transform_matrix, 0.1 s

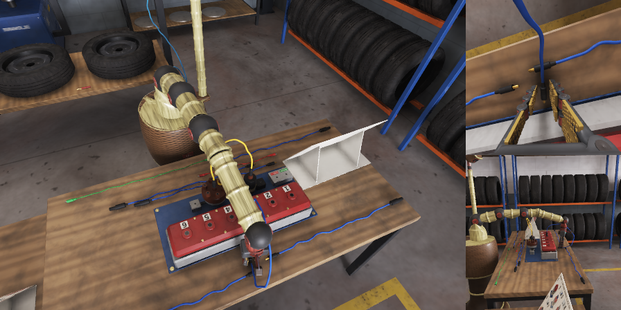R 858 26 25, -11 4 -99, -31 -95 0, 28. Base. Camera 1163 -217 1059, -59 30 -75, 44 90 1
matrix: 0.945 -0.306 -0.114 0.858 -0.304 -0.952 0.039 0.026 -0.120 -0.002 -0.993 0.025; gripper: 0.028
base: 0.000 0.000 0.000

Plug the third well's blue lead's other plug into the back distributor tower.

matrix: 0.945 -0.306 -0.116 0.855 -0.303 -0.952 0.039 0.027 -0.122 -0.002 -0.992 0.020
